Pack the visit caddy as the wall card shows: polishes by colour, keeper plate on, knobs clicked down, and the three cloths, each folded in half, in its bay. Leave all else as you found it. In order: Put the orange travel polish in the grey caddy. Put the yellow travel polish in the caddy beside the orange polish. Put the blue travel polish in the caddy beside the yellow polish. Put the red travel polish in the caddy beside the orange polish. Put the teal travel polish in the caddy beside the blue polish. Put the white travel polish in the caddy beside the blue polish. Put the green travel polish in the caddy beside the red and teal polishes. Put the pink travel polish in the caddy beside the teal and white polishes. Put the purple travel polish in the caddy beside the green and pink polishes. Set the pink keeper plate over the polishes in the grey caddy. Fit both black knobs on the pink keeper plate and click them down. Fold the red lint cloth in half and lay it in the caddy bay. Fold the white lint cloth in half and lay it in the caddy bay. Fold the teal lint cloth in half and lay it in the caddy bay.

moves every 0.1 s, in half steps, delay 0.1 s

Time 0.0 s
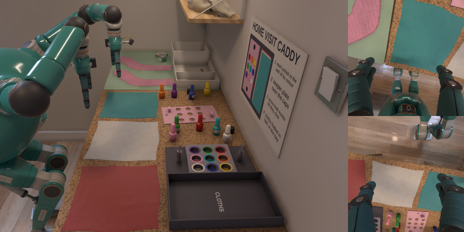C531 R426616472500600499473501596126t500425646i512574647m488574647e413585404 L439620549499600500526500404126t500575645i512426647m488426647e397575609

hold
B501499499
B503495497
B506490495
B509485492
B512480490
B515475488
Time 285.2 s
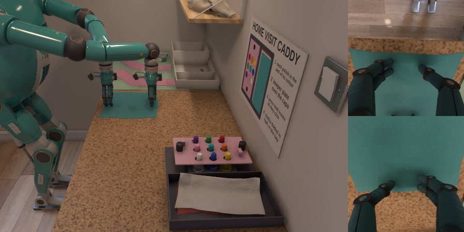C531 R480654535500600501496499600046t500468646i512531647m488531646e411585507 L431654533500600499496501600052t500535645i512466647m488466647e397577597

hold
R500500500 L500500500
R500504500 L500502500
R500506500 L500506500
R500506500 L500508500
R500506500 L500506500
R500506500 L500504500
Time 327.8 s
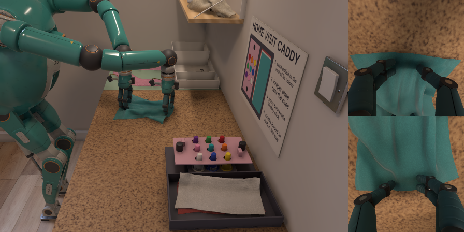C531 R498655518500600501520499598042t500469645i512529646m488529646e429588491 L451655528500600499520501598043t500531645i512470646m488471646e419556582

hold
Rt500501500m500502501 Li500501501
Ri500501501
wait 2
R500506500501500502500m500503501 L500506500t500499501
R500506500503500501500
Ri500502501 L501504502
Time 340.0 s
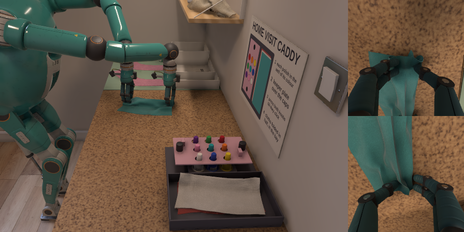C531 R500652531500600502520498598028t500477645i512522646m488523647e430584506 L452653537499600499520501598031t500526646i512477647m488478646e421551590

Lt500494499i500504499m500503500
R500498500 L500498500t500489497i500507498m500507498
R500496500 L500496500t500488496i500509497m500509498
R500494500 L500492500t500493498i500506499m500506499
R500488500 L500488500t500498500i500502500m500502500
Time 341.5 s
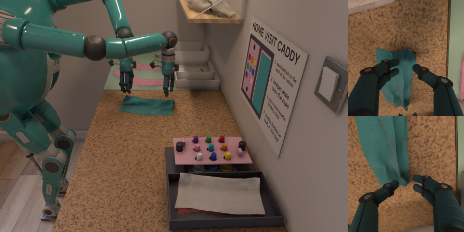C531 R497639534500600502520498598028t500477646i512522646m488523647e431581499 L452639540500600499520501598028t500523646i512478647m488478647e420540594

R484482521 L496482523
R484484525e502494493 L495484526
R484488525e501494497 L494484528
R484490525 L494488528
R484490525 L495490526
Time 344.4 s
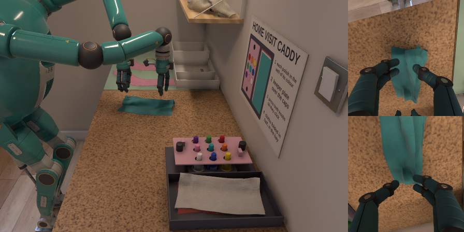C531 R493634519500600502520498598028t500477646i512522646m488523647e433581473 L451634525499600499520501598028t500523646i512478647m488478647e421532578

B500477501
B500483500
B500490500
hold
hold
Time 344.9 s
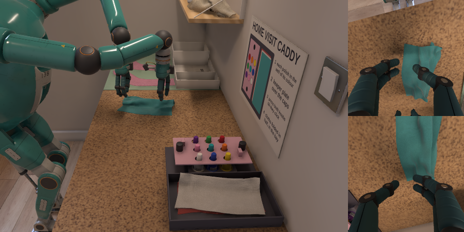C531 R493634510500600502520498598028t500477646i512522646m488523647e433581465 L452634517499600499520501598028t500523646i512478647m488478647e421532570

R501506502 L497506503 B500500500
R503514497498498501500 L496514500498498501500
R505522492496496501500 L492520497498496501500
R506526493496496500500 L491522499497496499500
R504528499496496500500 L492526501496496500500
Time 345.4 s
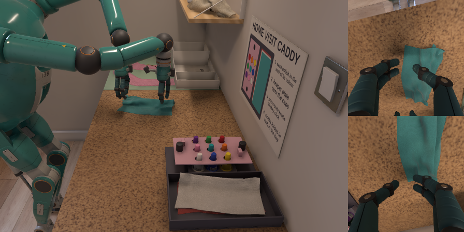C531 R494639510500600500517500599028t500477646i512522646m488523647e433582467 L450639517500600497517503598028t500523646i512478647m488478647e421534570

R504530500496494500500 L492530501496494501500
R504532500494494500500 L494532500496494501500
R504532499494494500500 L496532501496494500500
R502532499 L496532501
R501532502498498501500 L499530503498496501500
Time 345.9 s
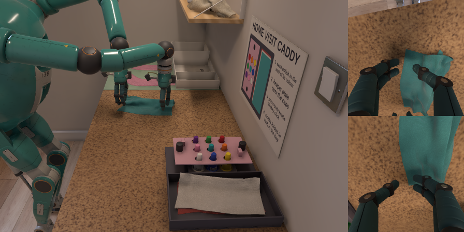C531 R495647510500600496513504599028t500477646i512522646m488523647e432584473 L449646517499600494513506599028t500523646i512478647m488478647e423538570

R500530504498498501500 L501530502
R500526504 L501526504
R500522504 L500520504
R500518504 L499516503
L499510503
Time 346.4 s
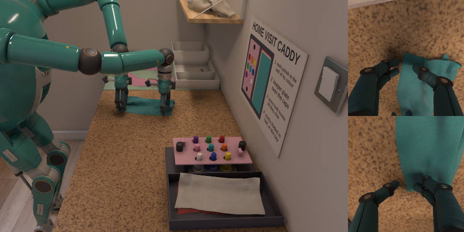C531 R495653511499600495512505599028t500477646i512522646m488523647e431586477 L449653518499600494512506599028t500523646i512478647m488478647e424542569

hold
L500500500
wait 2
R500502500 L500502500
R500504500 L500504500
R500506500 L500504500
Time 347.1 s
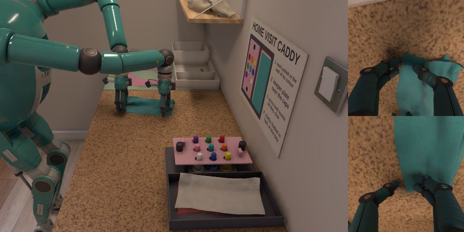C531 R495654511499600495512505599028t500477646i512522646m488523647e431586477 L449654518499600494512506599028t500523646i512478647m488478647e424543569

L500504500
R500504500 L500504500
R500504500 L500504500
R500504500 L500504500
R499506498 L500504500
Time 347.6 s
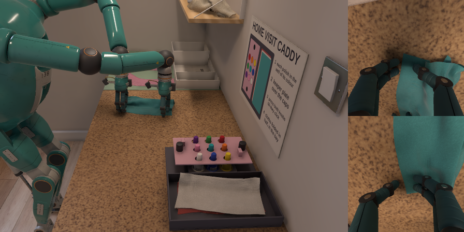C531 R495655511499600495512505599028t500477646i512522646m488522647e431586478 L449654518499600494512506599028t500523646i512478647m488478647e424543569

hold
hold
R500504494 L500504494
R498504484 L498504484t500501500
R497504471m500499500 L496502472
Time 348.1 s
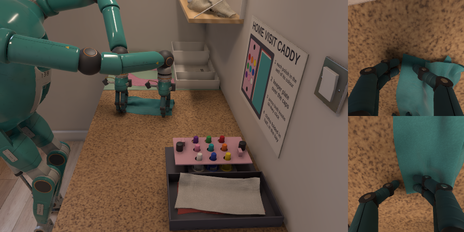C531 R495655511500600495512505599028t500477646i512522646m488523647e431587476 L448654518499600494512506599029t500524646i512478647m488478647e424543568

R495504459 L496502461
R496504450 L495502455t500497500
R494504446m500494499 L494500451
R494502446 L493500447t500496499
R494502445m500493499 L493500447
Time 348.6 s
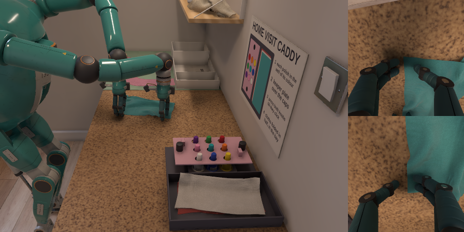C531 R494654500500600495511505599029t500477646i512522646m488525647e431590462 L447654507499600494512506599029t500524646i512478647m488478647e423546560

R494502445m500494499 L493500447
R494500446 L493500449t500499500
R496500450 L493502453t500501500
R496502456m500501500 L494504457
R496502463m500503501 L495504464
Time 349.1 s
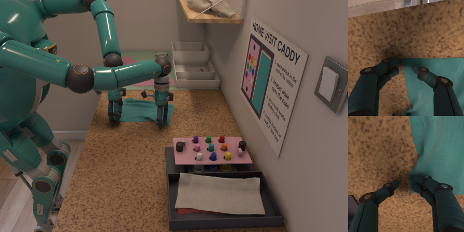C531 R492654486500600495512505599027t500477646i512523646m488519646e429592450 L445655493499600494512506599028t500523645i512478647m488478647e421551550

R497502469 L495504470
R498502479i500498500 L496504478
R498502490m500501500 Lt500498500
Lt500497500
hold
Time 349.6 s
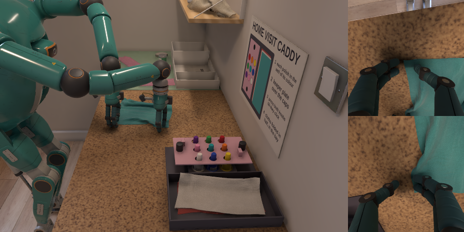C531 R491654481500600495512505599028t500477646i512522646m488523646e428592446 L445654489499600495512506599030t500525646i512478647m488478647e420552547

Ri500501500m500498499 Lt500496500
hold
Rm500497500 Lt500495500
Rm500498500
R501496502m500498500 Lt500495499
R501490504 Lt500495499
R504484509 Lt500494499
R505482513m500501500
R503488520504500500500m500501500 Lt500495499
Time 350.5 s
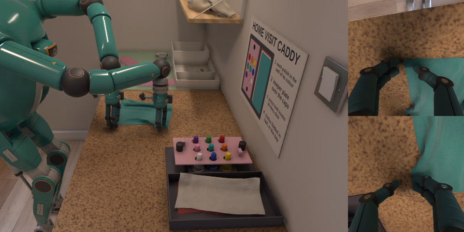C531 R492652482500600495512505599027t500477646i512522646m488521646e429591447 L445654489499600495512505599028t500523646i512478647m488478647e420552547

R504494526506500500500
R504498533506500500500
R504498539508500499500
R504498539508500499500 Lt500497499
R505498536508500499500
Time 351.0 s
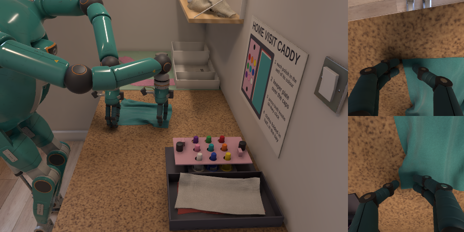C531 R493651492500600501512499599028t500477646i512522646m488522646e430591452 L445655489499600494512506599027t500522645i512478647m488478647e420552547

R505502530506500500500 Lt500498499
R504508522504500499500
R503514518 Lt500499500
R502518510
R500514506 Lt500499500
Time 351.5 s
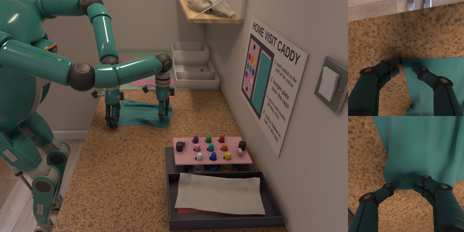C531 R494652498501600504512496599028t500477646i512522646m488522646e430592456 L445655488499600494512506599026t500521645i512478647m488478647e420552547

R501508502 Lt500499500
Lt500501500
hold
hold
R500502500 L500504500
R500504500
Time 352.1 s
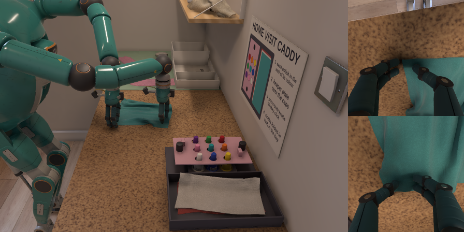C531 R494654498501600504512496599028t500477646i512522646m488522646e430592457 L445655488499600494512506599027t500522645i512478647m488478647e420552547

R500506500 Lt500501501
hold
R500504500
R500506500
R500508500
Lt500501501
hold
Lt500502501
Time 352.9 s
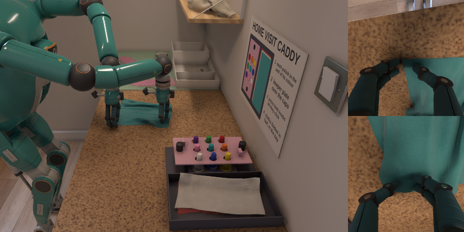C531 R494655498501600504512496599027t500477645i512522646m488522646e430592457 L445654488499600494512506599027t500522646i512478647m488478647e420552547

hold
Rt500499500
R501506502503500501500
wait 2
R500506496 L499504498
R501504491t500500501 L499504492
R500504483t500499501 L498504484t500502500
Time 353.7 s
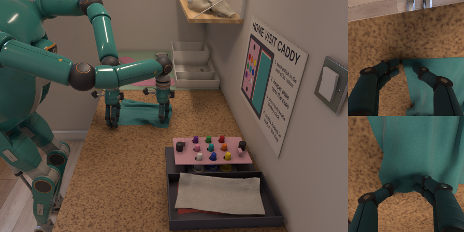C531 R494655498500600505512495599027t500478645i512522646m488522646e430593457 L445654488499600494512506599028t500523646i512478647m488478647e419553546

R501504476 L497504480
R502506471 L496504474
R500506468t500495502 L495502470t500496499
R502506465t500494502 L494502468t500496499
R501506463t500492502 L494502468t500496499
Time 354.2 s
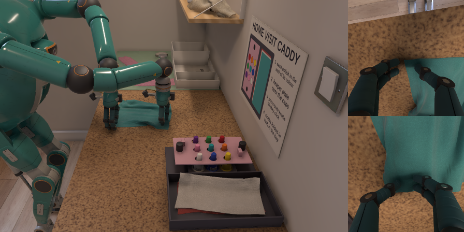C531 R494655491501600505512495599023t500481644i512522646m488522646e429593452 L443654481499600494512506599030t500525646i512478647m488478647e417556541

R500506461t500492502 L496502467t500497500
R499506460t500491503 L497504469t500497500
R500506461t500491503 L495504470
R501508463t500490503 L494504468
R502508465 L494504468
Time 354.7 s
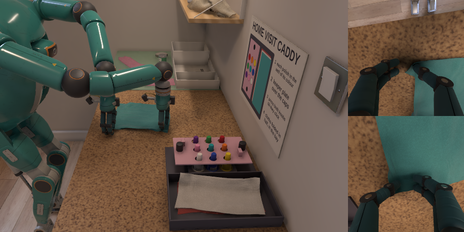C531 R494655483501600505512495599025t500479645i512522646m488522646e428593446 L442654473499600494512506599028t500523646i512478647m488478647e414561535

R502508465t500490502 L494504472
R502508467t500489502 L495504476
R500508472 L496504478
R500508478 L496504484
Rt500489503
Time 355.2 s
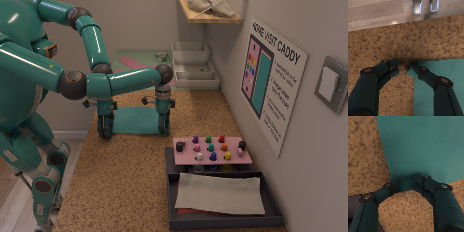C531 R494655478500600505512495599027t500478645i512522646m488522646e427593443 L442655468499600494512506599028t500523646i512478647m488478647e411565531

hold
hold
R499504492 L501500497
R496500491 L504498499t500498499
R495496491t500490502 L506492500t500498499
R496490495t500493501 L507486502
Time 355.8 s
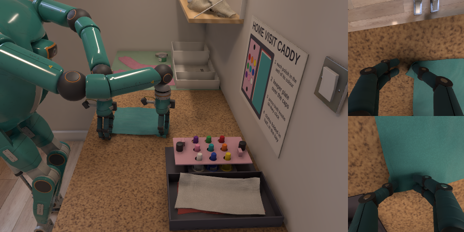C531 R494654477500600505512495599032t500473647i512522646m488522646e427594441 L442654467499600494512506599027t500522645i512478647m488478647e411565531

R497484499t500497500 L507482502t500501500
R498482501t500505499 L505482502
R498484501t500508498 L503484503t500502501
R500484500t500508498 L501484502
R500486500 L503484501
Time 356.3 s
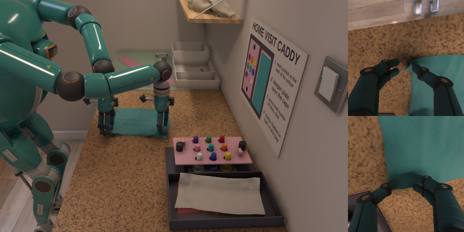C531 R493650476500600505512495599030t500474646i512522646m488522646e427592440 L443649468499600494512506599028t500523646i512478647m488478647e411561532

R500488500 L503488501
L501494502
hold
hold
hold
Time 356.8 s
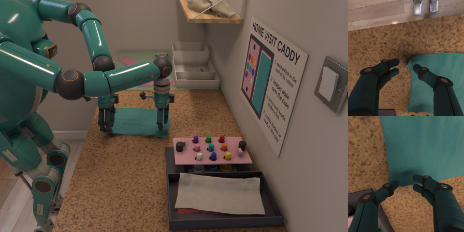C531 R493648476500600505512495599028t500476645i512522646m488522646e427591440 L444647468499600494512506599028t500523646i512478647m488478647e412560532

hold
R500494506t500496500i500505500m500505500 L498494507t500504500i500496500m500496500
R500484511t500494500i500507500m500507500 L499486513t500507500i500493500m500493500
R500478517t500494500 L503476518
R501478519 L502476523
R500476523 L503476529
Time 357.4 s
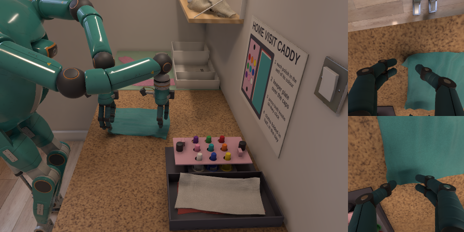C531 R494644479500600505512495599041t500470645i512529646m488528647e428590441 L444643472499600494512506599041t500530646i512472647m488472647e414554536

R501476525498498501500 L502478533502498499500
R501480530498496501500 L503480535502496499500
R500482532497494499500 L504482537504494500500
R500482534497494499500 L507486540504494500500
R500484534498494501500 L507488540504494500500
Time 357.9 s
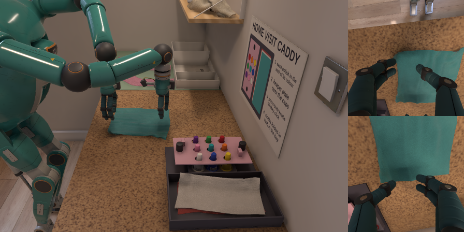C531 R494638487501600503508497600042t500470645i512529646m488529647e430587447 L445638481500600496508504600042t500530646i512471647m488471647e416544543

R500488534498494501500 L506490538504494500500
R501492532496494501500 L505492535
R502496527498496501500 L503496531502496499500
R500496522497496499500 L504498526502496499500
R501500513 L501500515
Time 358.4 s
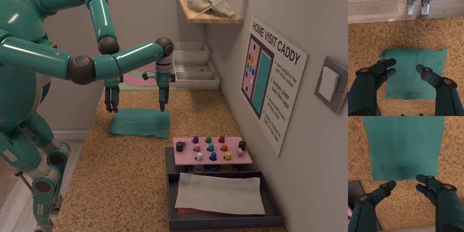C531 R494636495500600501504499600042t500470645i512529646m488529647e432585454 L446636490500600499504501600042t500530646i512471647m488471647e417539549

L501500504
R500500500
hold
R499500498
R499506498 L500504500
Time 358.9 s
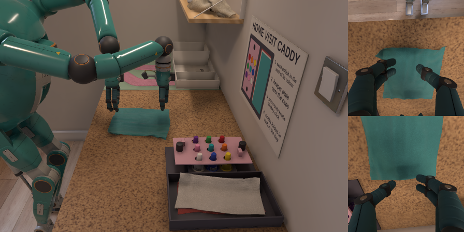C531 R494636496500600501503499600042t500470645i512529646m488529647e432584454 L446636491500600499504501600042t500530646i512471647m488471647e418539549

R502510499 L500510500500498500500
R502520499503498501500 L501520497
R504528499 L500528496500498500500
R504540499500496500500 L500538496500496500500
R504546500500496500500 L500544496500496500500
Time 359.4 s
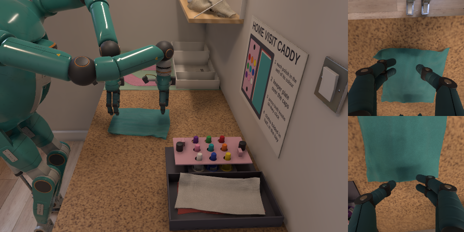C531 R495643495500600501501499600042t500470645i512529646m488529647e431587455 L446643490500600499501501600042t500530646i512471647m488471647e418543547

R503548501502496499500 L500546496500496500500
R504542499 L500542496
R501534497 L501534497
R500528500 L500528500
R500518500 L501518502500500500500
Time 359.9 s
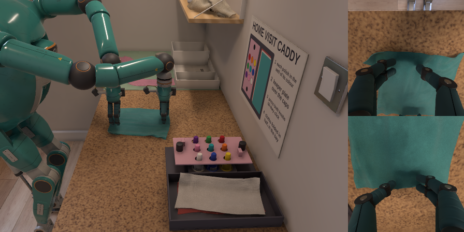C531 R495653495500600502500498600042t500470645i512529646m488529647e430591457 L446653489500600499500501600042t500530646i512471647m488471647e418551545

R500510500 L501510502
R500504500 L500504500
hold
hold
L500502500
R500502500 L500504500
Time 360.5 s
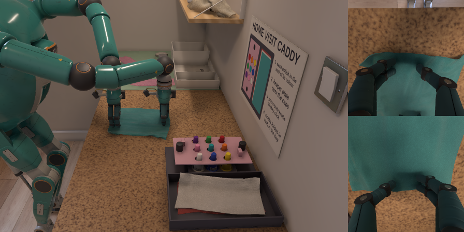C531 R495654495500600502500498600042t500470645i512529646m488529647e430592457 L446654489500600499500501600042t500530646i512471647m488471647e419552545

R500506500 L500506500
R500506500 L500506500
R500506500 L500506500
R500506500 L500506500
R500506500
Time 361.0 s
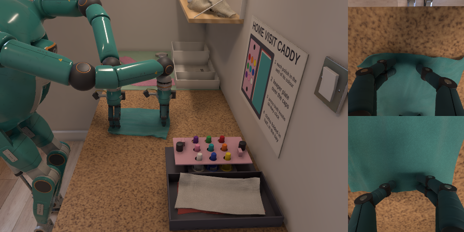C531 R495655495500600502500498600041t500470645i512529646m488529646e430592458 L446655489500600499500501600042t500530646i512471646m488471647e419553545

L500506500i500499500
R500508500
hold
Rt500500501 Lm500499500
hold
Li500499501
hold
R500506500498500501500
R500506500496500501500 L500506500503500501500
hold
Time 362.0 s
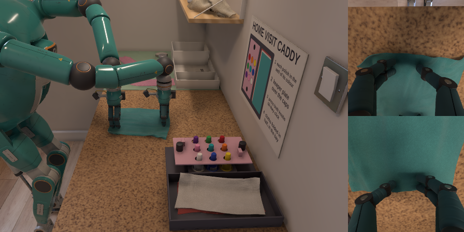C531 R495655495500600500500500600041t500470646i512529646m488529646e430592459 L446655489500600500500500600042t500530646i512471646m488471646e419554544

R500506500 L500504500
Li500498501
L500506500
Rm500500501
hold
hold
Rm500501501 L500506500500500500500
Lm500498500
R499508498t500500499 Li500497501
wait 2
Lm500500501
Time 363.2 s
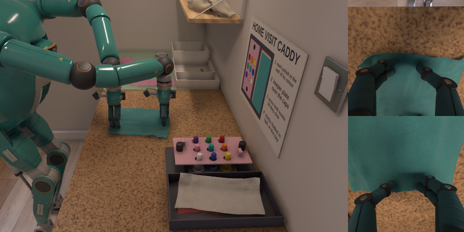C531 R495655496500600501500499600041t500470645i512529646m488528646e430592459 L446655489500600499500501600042t500530646i512472646m488471647e419554544

Rm500502500
Lm500501500
hold
Rm500502501 Lt500500499i500496501
Rt500500501m500502501
L500506500500500500500
R500508500500500500500i500500501
R500508500m500503501 Lt500500501
Rm500503501
L500506500
L500508500i500495501
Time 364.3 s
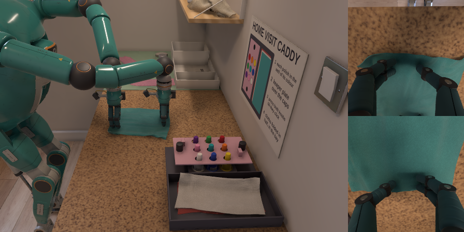C531 R495655495500600501500499600041t500470646i512529647m488529647e430592459 L446655489500600499500501600042t500530645i512471647m488471647e419554545

R500506500
L500506500
hold
Ri500501500
Lt500501500i500495502
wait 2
R500508500
L500506500500500500500
hold
Rt500500499 L500506500500500500500
Ri500501500
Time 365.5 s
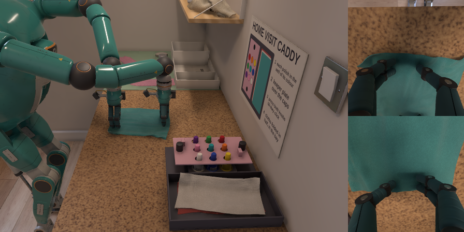C531 R495655495501600501500499600041t500470645i512529647m488529647e430592459 L446655490500600498500502600042t500530645i512471647m488471647e419553545

Li500494501
hold
Rt500500501i500501500
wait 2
Rt500505500i500496500m500496500 Lt500495500i500504500m500505500
R500506500501500502500m500495500 Li500505500
Rt500505500i500495500 L500508500500500500500m500505500
R500508500t500506500i500495500m500495500 L500506500t500495500i500506500m500505500
R500508500t500501500i500495500m500495500 Lt500495500m500505500
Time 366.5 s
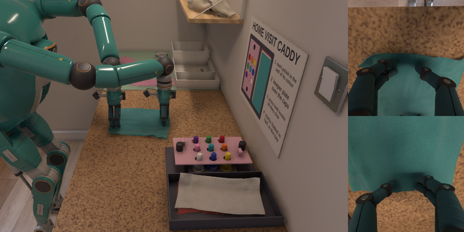C531 R495655495500600501500499600036t500472646i512525646m488526647e430592459 L446655489500600498500502600037t500528646i512472647m488476646e419553545

Ri500495500m500494499 Lt500495500i500506500m500505500
Ri500495500 L501506502500500500500t500494500i500502499m500505500
R500506500i500495500m500494499 Lm500505500
Ri500495500m500495500 Lt500494499m500505500
Ri500495500 Lt500494499m500505500
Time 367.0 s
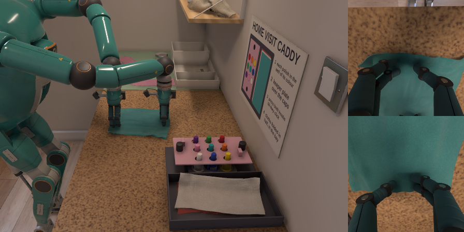C531 R495655495500600501500499600030t500471646i512517647m488520646e430592459 L446655490500600498500502600026t500523646i512475646m488484647e419553545

R500506500i500495500m500496500 Lm500505500
Ri500495500m500495500 Lt500494500m500505500
R500508500i500495500 L499504496m500505500
Ri500495500m500495500 Lt500494500m500505500
Ri500495500m500495500 L499506498t500493499m500505500
